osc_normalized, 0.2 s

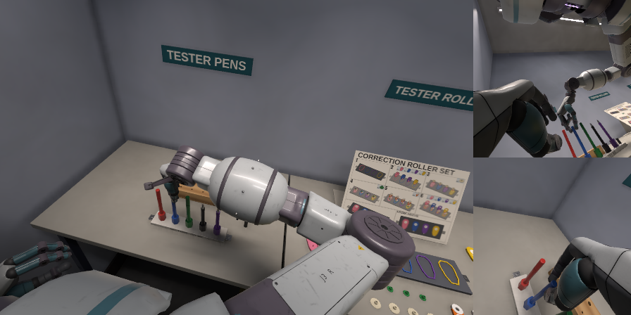R 573 -10 1004, 3 3 -100, 76 65 4, 3, tips 21 41 153, 24 74 155, 9 56 79. L 293 177 966, 78 -57 -26, -21 15 -96, 30, tips 22 -33 154, 30 -83 155, 6 -84 154. Base. Camera 74 -304 1598, 79 13 -60, 23 -97 8

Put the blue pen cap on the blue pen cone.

[0.000, 0.000, 0.000, 0.000, 0.000, 0.000, 0.88, 0.002, -0.020, 0.001, 0.000, 0.022, 0.001, 0.000, 0.000, 0.000, 0.000, 0.000, 0.000, 0.000, 0.000, 0.000, 0.50, 0.000, 0.000, 0.000, 0.000, 0.000, 0.000, 0.000, 0.000, 0.000, 0.000, 0.000, 0.000]
